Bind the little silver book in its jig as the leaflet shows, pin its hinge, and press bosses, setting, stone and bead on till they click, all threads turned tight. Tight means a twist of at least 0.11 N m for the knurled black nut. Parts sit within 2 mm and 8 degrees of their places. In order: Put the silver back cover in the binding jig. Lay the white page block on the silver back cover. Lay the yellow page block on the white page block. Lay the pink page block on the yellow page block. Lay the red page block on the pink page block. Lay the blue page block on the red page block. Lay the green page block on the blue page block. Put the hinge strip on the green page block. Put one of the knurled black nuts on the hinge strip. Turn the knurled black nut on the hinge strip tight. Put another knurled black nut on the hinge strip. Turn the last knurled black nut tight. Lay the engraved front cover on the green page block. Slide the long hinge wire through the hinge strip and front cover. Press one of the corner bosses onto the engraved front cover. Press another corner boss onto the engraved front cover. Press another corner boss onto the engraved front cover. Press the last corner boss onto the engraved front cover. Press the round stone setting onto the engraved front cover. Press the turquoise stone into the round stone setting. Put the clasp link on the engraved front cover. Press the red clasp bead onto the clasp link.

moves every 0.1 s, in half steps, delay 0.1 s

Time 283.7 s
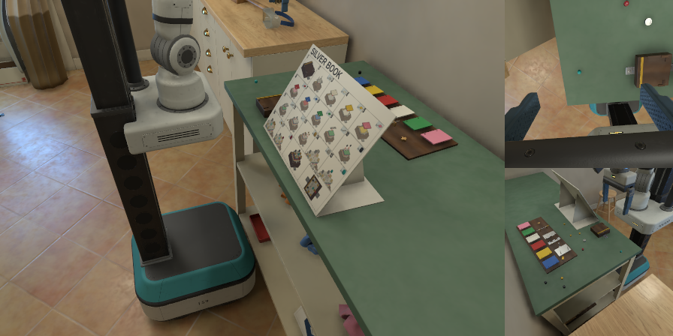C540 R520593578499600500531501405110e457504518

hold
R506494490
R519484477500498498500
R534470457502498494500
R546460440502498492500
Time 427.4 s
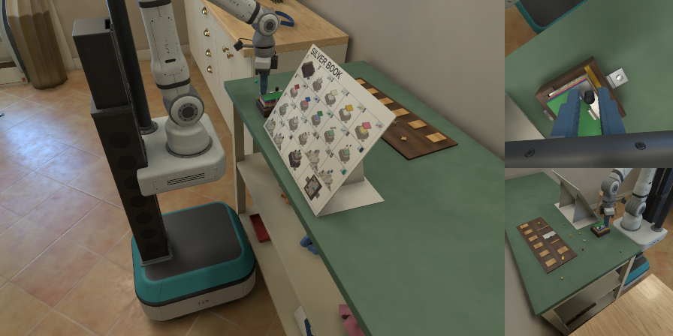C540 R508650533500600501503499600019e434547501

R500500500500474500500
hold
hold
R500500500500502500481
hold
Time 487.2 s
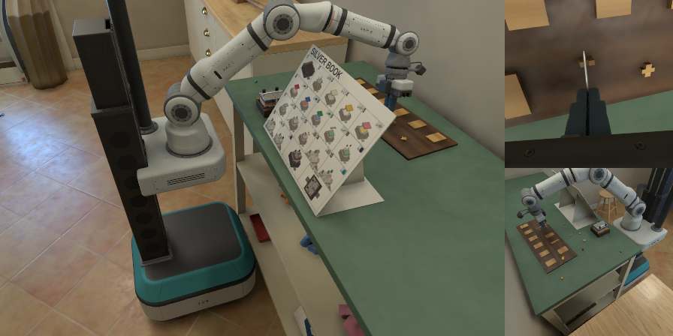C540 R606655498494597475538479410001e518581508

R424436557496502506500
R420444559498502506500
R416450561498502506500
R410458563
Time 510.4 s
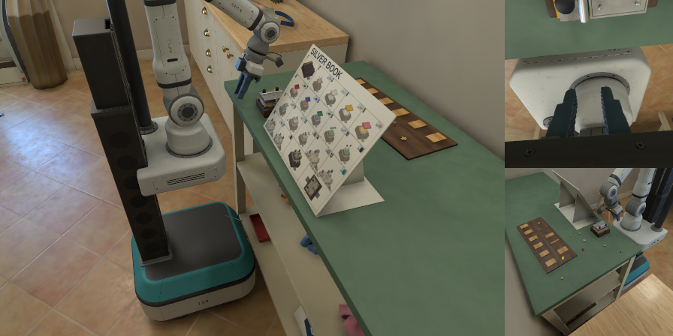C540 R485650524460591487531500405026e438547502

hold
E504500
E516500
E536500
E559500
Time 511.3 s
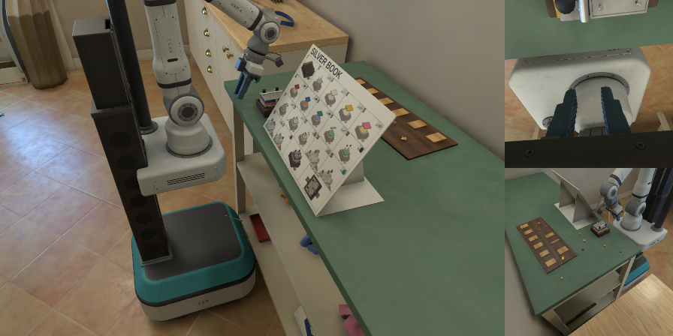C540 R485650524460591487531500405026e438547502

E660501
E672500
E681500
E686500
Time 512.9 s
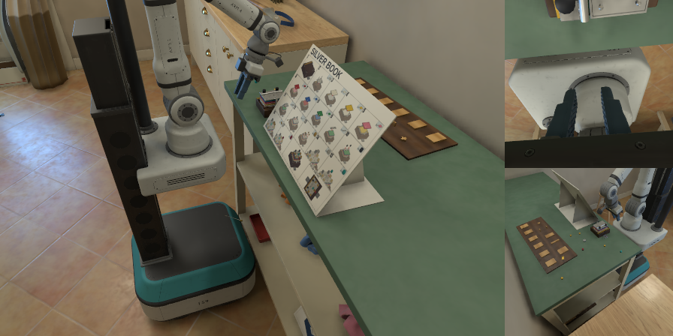C540 R485650524460591487531500405026e438547502

hold
hold
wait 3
E498500
E488500
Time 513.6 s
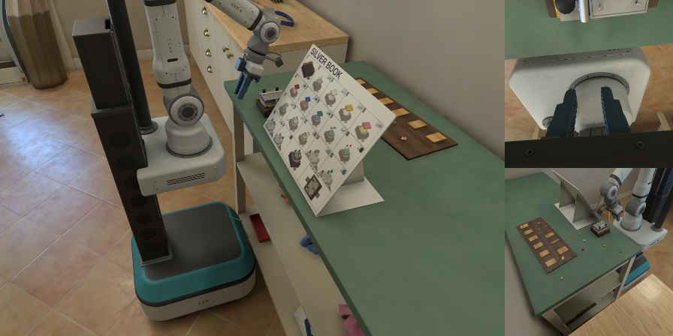C540 R485650524460591487531500405026e438547502

E470500
E447500
E422500
E399500
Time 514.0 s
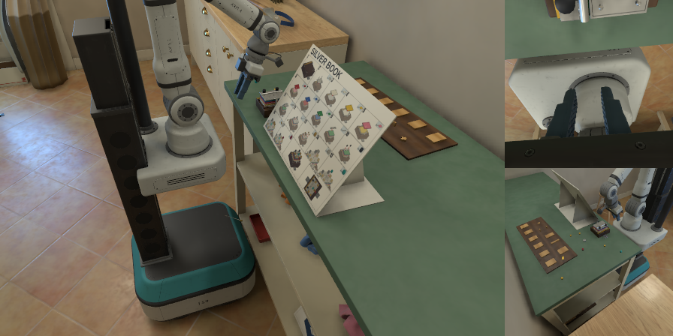C540 R485650524460591487531500405026e438547502

E377500
E358500
E342500
E329500
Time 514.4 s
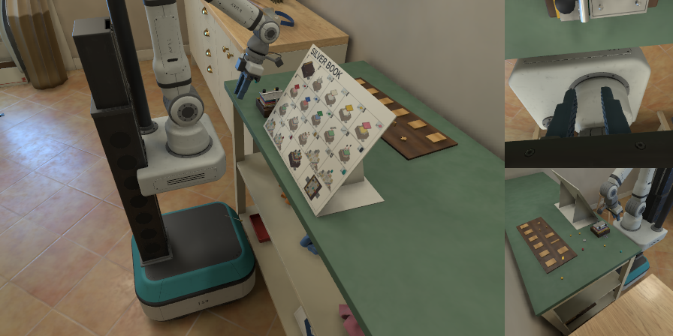C540 R485650524460591487531500405026e438547502

E320500
E315500
E313500
E316500
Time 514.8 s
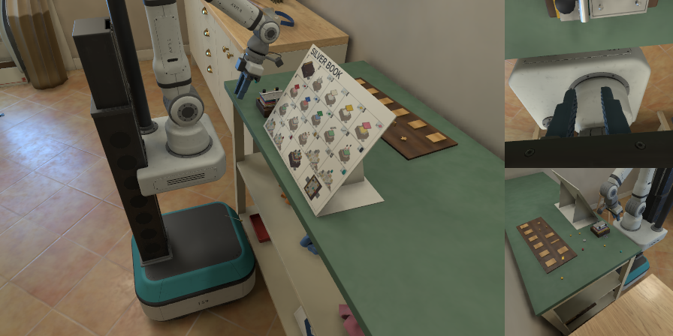C540 R485650524460591487531500405026e438547502

E322500
E332500
E346500
E363500
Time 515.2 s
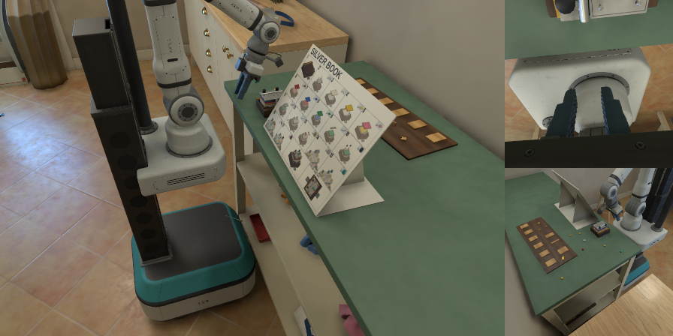C540 R485650524460591487531500405026e438547502

E383500
E405500
E429500
E455500
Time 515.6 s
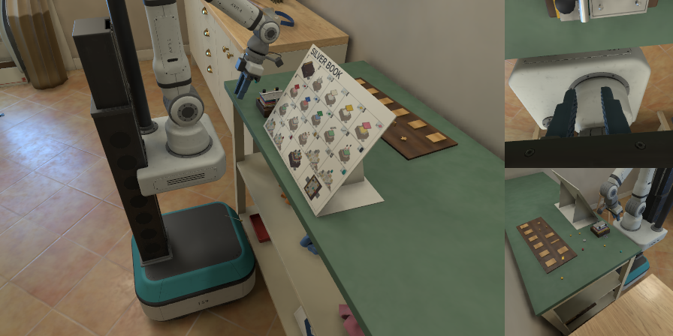C540 R485650524460591487531500405026e438547502

hold
hold
hold
hold
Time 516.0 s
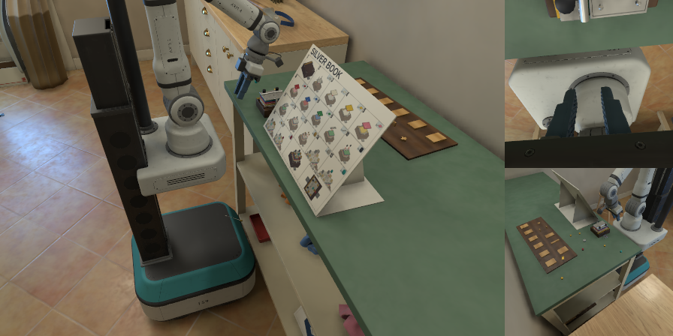C540 R485650524460591487531500405026e438547502

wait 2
R500496500
R500482500
R504468499502496498507
R515466496503480494500
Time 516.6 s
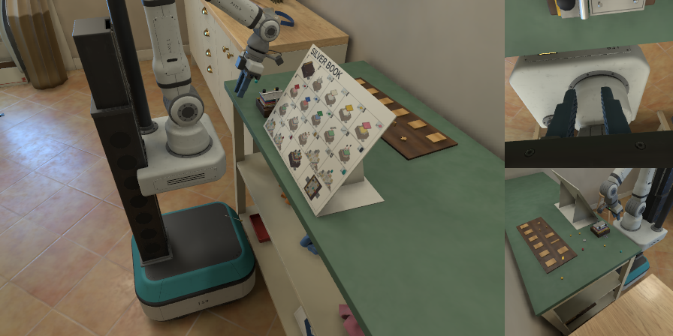C540 R486648524460591487531500405026e437547502

R531472496503460490519
R545482496508440487500
R555488496510428485520
R557492496514422484500
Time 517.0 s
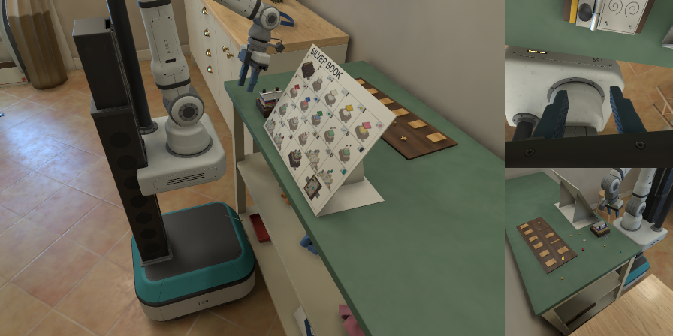C540 R493643523473594480561501421049e434547500

R559496498516420486514
R559498498518420488500
R559500500519422491515
R554502502521422495500
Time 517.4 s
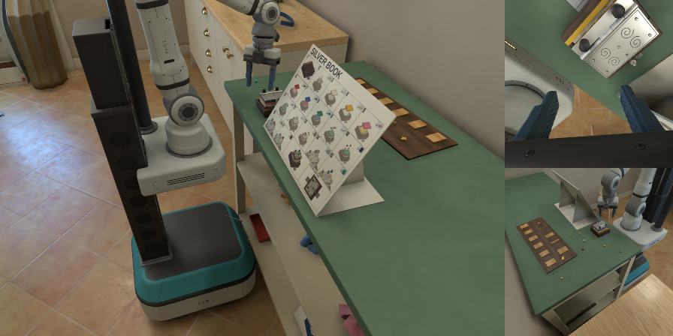C540 R505642523493598483594501467072e432547500

R550504501521422497511
R544510500518432501500
R536514501516444502500
R524516501510462501500
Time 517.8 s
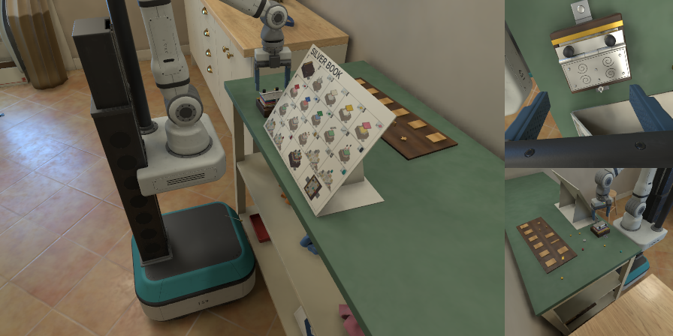C540 R515644523500600496598501518087e434547502

R514516500506478501500
R504512501
R502506500500498500503
hold
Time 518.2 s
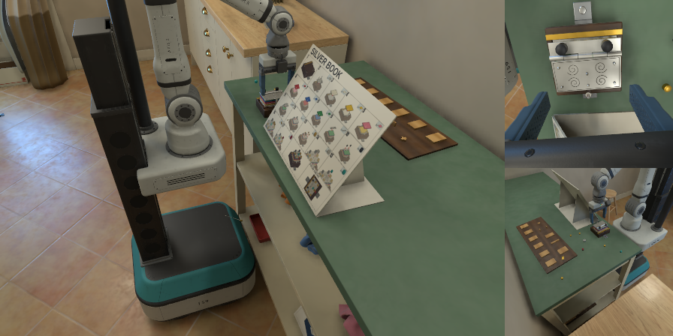C540 R518647523500600500595500532087e438547503

hold
hold
R500500500
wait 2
R500512500
R498522500
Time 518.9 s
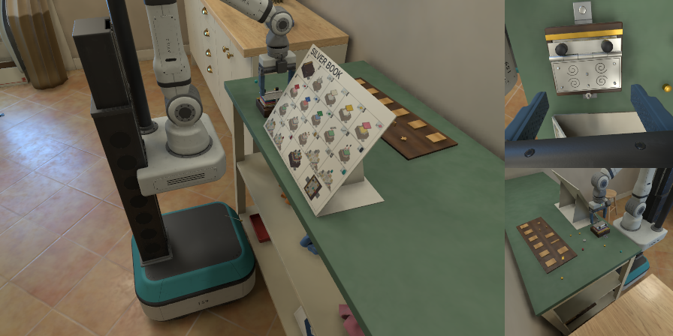C540 R518647523500600500595500532090e438547503

R498526500
R500524500
R500516500
R500508500
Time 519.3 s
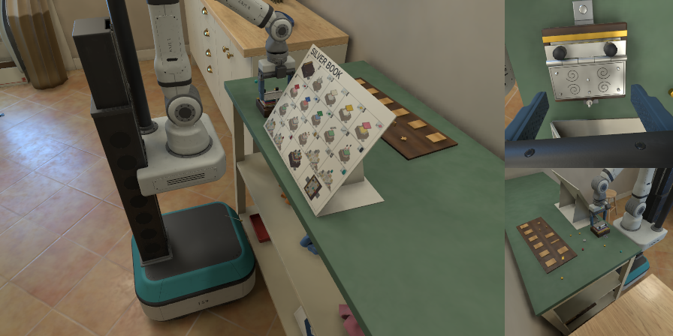C540 R518652523500600500595500532090e441547504

hold
R500502500
hold
hold
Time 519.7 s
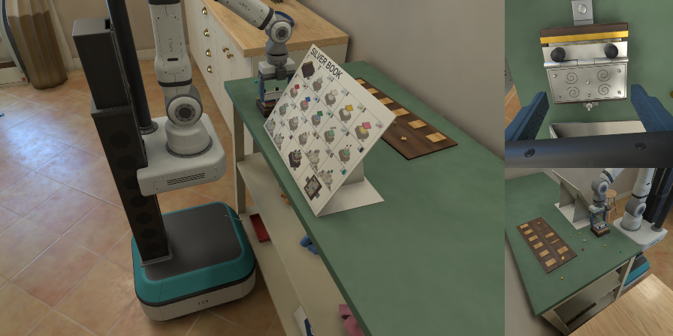C540 R518653523500600500595500532090e441546504

R500500500502500500481
hold
hold
hold
